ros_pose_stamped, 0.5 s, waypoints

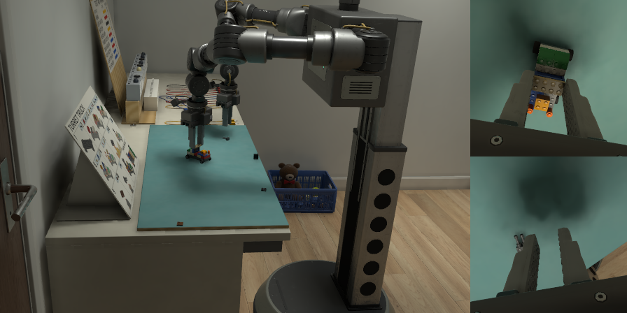R 388 -277 69, 1 0 -100, -53 -85 -1, 21. L 520 -34 70, 0 0 -100, -69 -72 0, 31. Base. Camera 610 1609 668, -13 -92 -36, -99 12 4
right_pose: {position: {x: 0.3884, y: -0.2770, z: 0.0692}, orientation: {x: -0.962, y: 0.273, z: -0.002, w: 0.003}}
right_gripper: {position: 0.0214}
left_pose: {position: {x: 0.5195, y: -0.0344, z: 0.0699}, orientation: {x: 0.928, y: -0.372, z: 0.001, w: 0.000}}
left_gripper: {position: 0.0314}
base: {forward: 0.0000, left: 0.0000, turn_left: 0.000}

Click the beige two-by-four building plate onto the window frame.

right_pose: {position: {x: 0.3887, y: -0.2765, z: 0.0687}, orientation: {x: -0.960, y: 0.279, z: 0.000, w: 0.000}}
left_pose: {position: {x: 0.5196, y: -0.0345, z: 0.0676}, orientation: {x: 0.928, y: -0.372, z: 0.001, w: -0.001}}
left_gripper: {position: 0.0000}
